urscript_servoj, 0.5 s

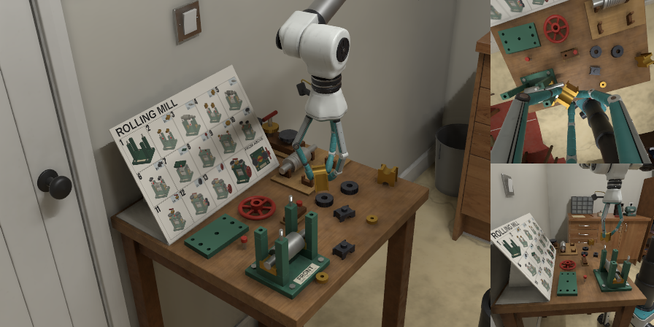R joints 93 36 -109 108 -93 73 51, 425 -77 189, 0 0 -100, -93 -36 0, 27, tips 0 -30 204, 13 7 199, -14 6 199. Torso joints 532. Base. Camera 198 1083 972, 28 -79 -54, -95 -30 -6
servoj([1.6222, 0.6303, -1.9031, 1.8838, -1.6280, 1.2777, 0.8899])
rq_move(215)
set_thumb([0.000, -0.030, 0.204])
set_index([0.013, 0.007, 0.199])
set_middle([-0.014, 0.006, 0.199])
set_torso([0.532])
set_base([0.000, 0.000, 0.0000])

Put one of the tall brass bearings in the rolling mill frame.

servoj([1.6005, 0.2569, -1.8112, 1.4859, -1.5313, 1.3408, 0.1103])
rq_move(237)
set_thumb([0.000, -0.017, 0.201])
set_index([0.011, -0.002, 0.197])
set_middle([-0.013, -0.003, 0.197])
set_base([0.000, 0.000, 0.0003])
